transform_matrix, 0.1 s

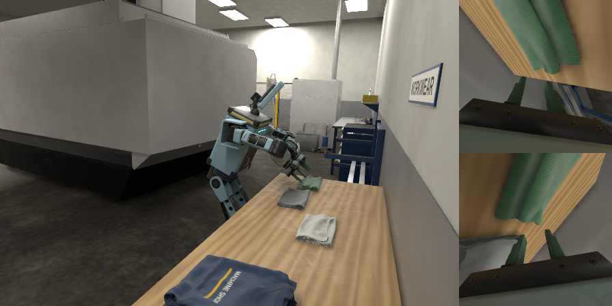R 479 -68 884, 79 0 -61, 42 72 56, 38. L 480 215 885, 80 2 -60, -43 71 -56, 38. Base. Camera 779 -2025 1449, -39 90 -20, 92 40 2
right matrix: -0.438 0.423 0.793 0.479 0.698 0.716 0.004 -0.068 -0.566 0.555 -0.609 0.884; gripper: 0.038
left matrix: -0.410 -0.432 0.803 0.480 -0.709 0.705 0.017 0.215 -0.574 -0.562 -0.595 0.885; gripper: 0.038
base: 0.000 0.000 0.000

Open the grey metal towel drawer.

right matrix: -0.500 0.483 0.719 0.467 0.699 0.715 0.005 -0.070 -0.511 0.506 -0.695 0.899; gripper: 0.041
left matrix: -0.473 -0.492 0.731 0.470 -0.707 0.707 0.019 0.215 -0.526 -0.508 -0.683 0.899; gripper: 0.041
